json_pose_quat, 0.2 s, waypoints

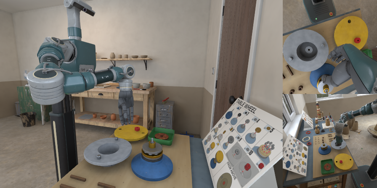R 446 -173 177, 37 -59 -72, -39 60 -70, 52, tips 15 13 124, 21 80 126, 4 80 125, -12 81 122, -27 83 109. Base. Camera 701 -738 400, -29 94 -17, 95 30 1
{"arm": {"position": [0.446, -0.173, 0.177], "rotation": [0.103, -0.262, 0.888, -0.363], "gripper": 0.052, "thumb": [0.015, 0.013, 0.124], "index": [0.021, 0.080, 0.126], "middle": [0.004, 0.080, 0.125], "ring": [-0.012, 0.081, 0.122], "little": [-0.027, 0.083, 0.109]}, "base": [0.000, 0.000, 0.000]}

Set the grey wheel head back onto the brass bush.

{"arm": {"position": [0.370, -0.166, 0.137], "rotation": [0.099, -0.258, 0.890, -0.362], "gripper": 0.051, "thumb": [0.015, 0.014, 0.124], "index": [0.021, 0.080, 0.125], "middle": [0.004, 0.081, 0.125]}, "base": [0.000, 0.000, -0.001]}
